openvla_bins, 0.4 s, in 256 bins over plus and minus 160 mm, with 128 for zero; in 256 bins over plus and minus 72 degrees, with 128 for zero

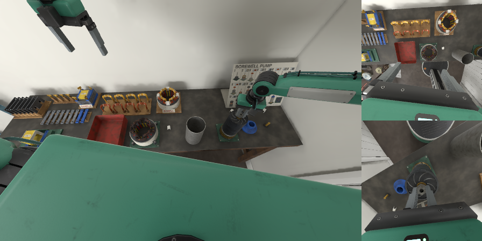R 312 -32 624, 0 49 87, -97 -21 13, 21. L -307 -233 392, 0 50 86, 98 15 -9, 110. Base. Camera 747, 0 -50 -87

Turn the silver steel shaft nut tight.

128 129 128 129 169 199 26 128 128 128 128 128 128 255 128 128 128
